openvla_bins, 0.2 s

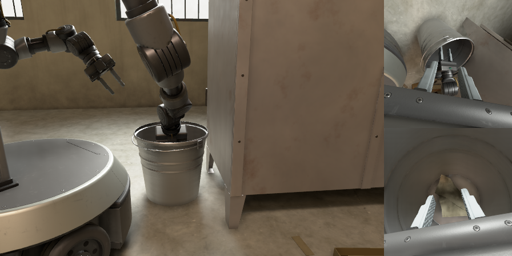R -79 89 1098, -4 69 73, 99 -7 12, 50. L -291 -156 1102, 62 77 16, 72 -64 26, 40. Camera 576, 0 -96 -29

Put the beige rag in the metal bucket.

128 110 123 128 128 128 116 128 128 128 128 128 128 92
